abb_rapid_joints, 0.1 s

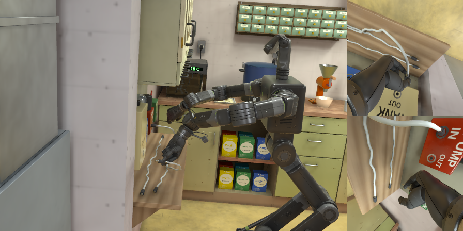R joints 71 38 -79 97 26 -95 9, 550 -281 155, 6 -82 -57, 88 32 -36, 16, tips 15 25 125, 15 69 126, 7 43 74, -10 40 66, -21 39 60. L joints 94 50 -111 100 49 -66 -51, 557 351 142, 60 71 -37, -7 50 86, 4, tips 16 -34 124, 15 -61 125, 7 -45 63, -10 -44 55, -22 -41 51. Torso joints 297. Base. Camera 458 2012 794, 4 -97 -25, -100 -6 6
T_ROB_R: MoveAbsJ [71.3,37.9,-79.2,97.3,26.1,-94.7,9.2], vmax, fine, tool0;
T_ROB_R: g_MoveTo 16.1;
T_ROB_R: Set_thumb [15.0,25.1,124.5];
T_ROB_R: Set_index [15.0,69.1,125.6];
T_ROB_R: Set_middle [6.5,43.1,73.9];
T_ROB_R: Set_ring [-10.0,40.1,65.9];
T_ROB_R: Set_little [-21.5,38.7,59.6];
T_ROB_L: MoveAbsJ [93.6,50.2,-111.4,100.1,48.6,-66.2,-51.3], vmax, fine, tool0;
T_ROB_L: g_MoveTo 4.4;
T_ROB_L: Set_thumb [16.4,-33.6,123.6];
T_ROB_L: Set_index [15.4,-60.9,125.4];
T_ROB_L: Set_middle [6.9,-45.1,62.6];
T_ROB_L: Set_ring [-9.8,-43.7,55.5];
T_ROB_L: Set_little [-21.8,-41.5,50.9];
Set_torso [296.7];
Set_base [0.0,0.0,0.0];

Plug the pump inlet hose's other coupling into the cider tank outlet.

T_ROB_R: MoveAbsJ [66.6,42.8,-78.2,97.6,21.9,-91.1,18.1], vmax, fine, tool0;
T_ROB_R: g_MoveTo 15.8;
T_ROB_R: Set_thumb [15.2,25.5,123.8];
T_ROB_R: Set_index [15.0,68.8,125.7];
T_ROB_R: Set_middle [6.5,43.3,74.1];
T_ROB_R: Set_ring [-10.3,40.2,65.7];
T_ROB_R: Set_little [-21.2,38.7,59.7];
T_ROB_L: MoveAbsJ [94.3,49.9,-112.1,99.6,50.5,-65.9,-55.8], vmax, fine, tool0;
T_ROB_L: g_MoveTo 0.0;
T_ROB_L: Set_thumb [13.4,-45.6,119.6];
T_ROB_L: Set_index [18.4,-44.9,119.4];
T_ROB_L: Set_middle [6.8,-45.1,62.6];
T_ROB_L: Set_ring [-9.9,-43.9,55.1];
T_ROB_L: Set_little [-21.4,-41.5,51.0];
Set_base [0.1,0.0,0.0];
